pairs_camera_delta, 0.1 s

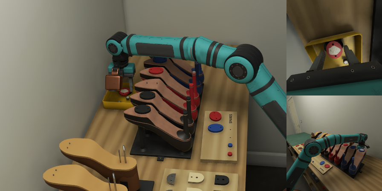R -85 -32 2135, 9 83 55, 98 4 -22, 55. Base. Camera 1174, -8 -83 -55

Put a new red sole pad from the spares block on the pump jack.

position x=+0 y=-34 z=-26 rotation rx=+0.1 ry=+0.0 rz=+0.0 | base forward=+0 left=+0 turn_left=+0.0
